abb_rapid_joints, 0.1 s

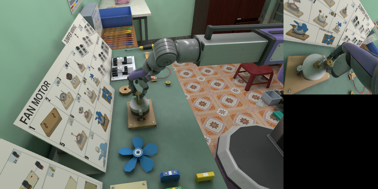R joints -4 95 191 -25 -68 47, 814 -10 85, 0 1 -100, 78 -63 -1, 18, tips 14 31 121, 23 64 122, 6 64 122, -8 30 74, -17 31 66. Torso joints 532. Base. Camera 816 528 538, -2 -76 -65, -99 9 -7
MoveAbsJ [-3.9,94.7,190.9,-25.5,-68.1,47.2], vmax, fine, tool0;
g_MoveTo 18.1;
Set_thumb [13.7,30.8,121.1];
Set_index [23.3,64.0,122.4];
Set_middle [6.0,63.7,122.4];
Set_ring [-8.3,30.3,74.3];
Set_little [-17.1,31.2,65.5];
Set_torso [532.1];
Set_base [0.0,0.0,0.0];

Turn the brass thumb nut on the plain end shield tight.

MoveAbsJ [-6.1,94.6,215.7,-33.0,-77.6,64.6], vmax, fine, tool0;
g_MoveTo 3.8;
Set_thumb [14.7,33.3,120.1];
Set_index [23.4,62.6,121.4];
Set_middle [6.5,62.3,122.0];
Set_ring [-8.3,30.8,74.7];
Set_little [-17.1,31.2,66.0];
